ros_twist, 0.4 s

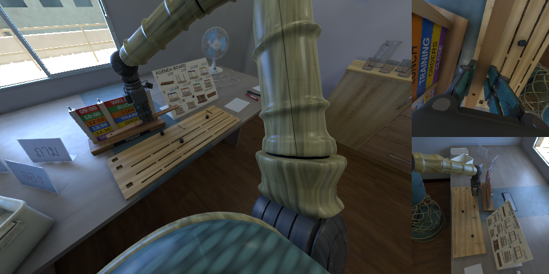R 718 -138 163, 0 -2 -100, -100 -9 0, 27. Camera 117 -49 545, 58 -43 -69, -59 -81 0

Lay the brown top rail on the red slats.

twist: {linear: {x: 0.110, y: 0.111, z: 0.157}, angular: {x: 0.03, y: -0.01, z: -0.09}}
gripper: {position: 0.000}
